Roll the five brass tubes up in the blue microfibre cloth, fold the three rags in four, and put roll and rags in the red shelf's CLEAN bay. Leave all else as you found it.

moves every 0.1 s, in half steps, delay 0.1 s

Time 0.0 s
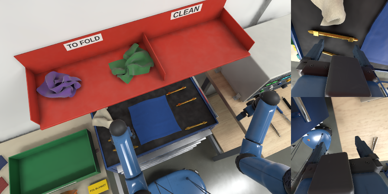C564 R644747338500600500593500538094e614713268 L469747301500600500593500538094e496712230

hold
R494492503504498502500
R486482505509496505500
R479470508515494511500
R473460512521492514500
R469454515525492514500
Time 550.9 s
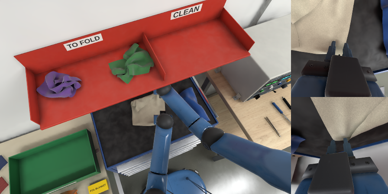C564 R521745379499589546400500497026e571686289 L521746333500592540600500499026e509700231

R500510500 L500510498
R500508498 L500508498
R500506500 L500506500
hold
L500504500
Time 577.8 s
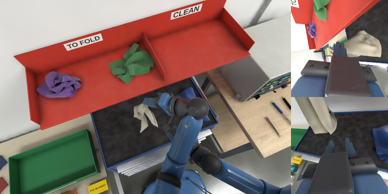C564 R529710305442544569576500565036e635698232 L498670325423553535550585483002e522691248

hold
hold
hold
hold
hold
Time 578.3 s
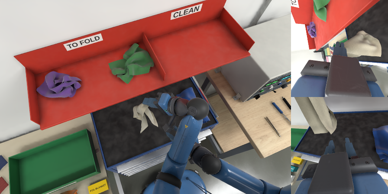C564 R529710305442544569576500565036e635698232 L498670325423553535550585483002e522691248

hold
hold
hold
hold
hold
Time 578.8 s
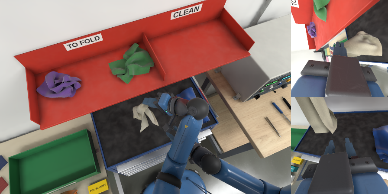C564 R529710305442544569576500565036e635698232 L498670325423553535550585483002e522691248

hold
hold
hold
hold
hold
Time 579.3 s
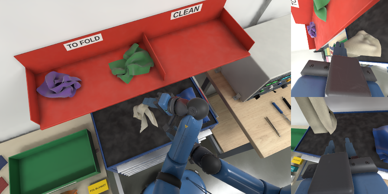C564 R529710305442544569576500565036e635698232 L498670325423553535550585483002e522691248

hold
hold
R488498501505500506500
R474498500511500509500
R462496499515500513500
R454494498520500516500
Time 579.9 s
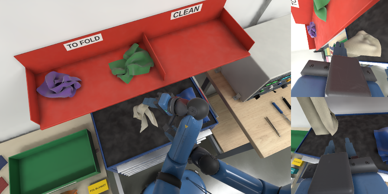C564 R526710305441539570576500565036e634698234 L499670325423553535550585483002e522691248

R456496502517500515500
R461500510511500511500
R470504519507500505500
R476506526
R481506530
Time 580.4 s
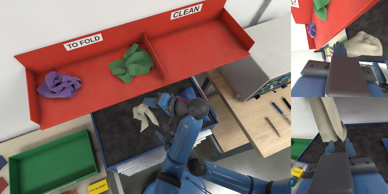C564 R515709308437523574577500564036e628701238 L498670325423553535550585483002e522691248

R483504530
R488506523
R491504515
R495500509
hold
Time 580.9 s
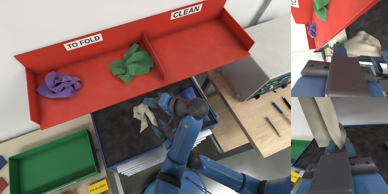C564 R511711314437523574576500564036e621702239 L498670325423553535550585483002e522691248

hold
hold
hold
R500500500500500500493
hold
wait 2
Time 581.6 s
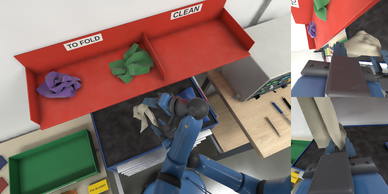C564 R511711315437523574576500564036e621702239 L498670325423553535550585483002e522691248

hold
R500500500500500500493
hold
R500500500500500500493
hold
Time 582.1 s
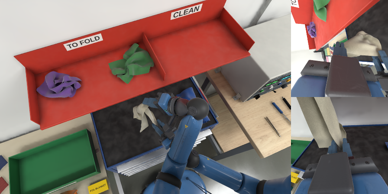C564 R511711315437523574576500564016e621702239 L498670325423553535550585483002e522691248

R500500498500500500494
hold
R500500500500500500497
hold
R500498500500500500497
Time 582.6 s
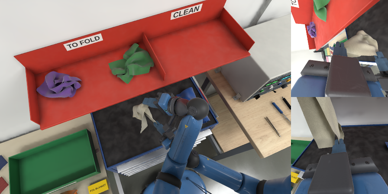C564 R511711315437523574576500564002e621702239 L498670325423553535550585483002e522691248

hold
hold
hold
hold
hold
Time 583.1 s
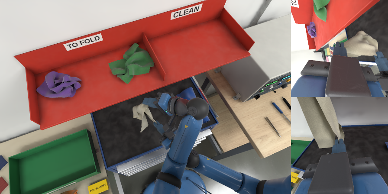C564 R511711315437523574576500564002e621702239 L498670325423553535550585483002e522691248

hold
R508498503503498494500 L498500498500506500500
R515494509507496487500 L498502498500512500500
R521490514508494479500 L500504496500516500500
R528488518510492475500 L499506494500520500500
R532488519512490473500 L497506494502522500500
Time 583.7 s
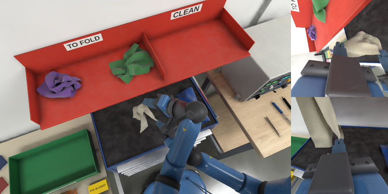C564 R514710317437526574574490566002e621702238 L498670324426553541549585479002e521693245

R532488519514492473500 L498506496502522500500
R530486519514492473500 L500506496500522500500
R528486520514492473500 L499504494500522500500
R526484518513490471500 L497506494500520500500
R523482514511490471500 L497508494500518500500
